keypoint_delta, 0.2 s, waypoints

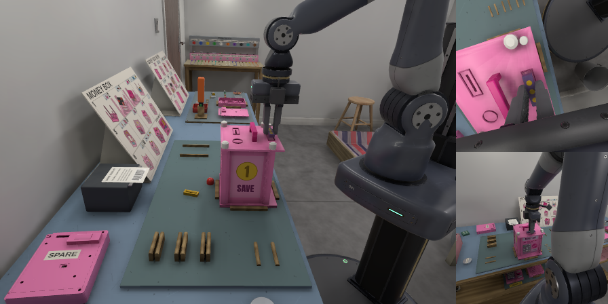R 118 248 656, 0 100 -1, 100 0 3, 13. Base. Camera 443, 2 44 90, 100 -4 0

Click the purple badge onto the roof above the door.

R500508500506500500494500500 B500500500
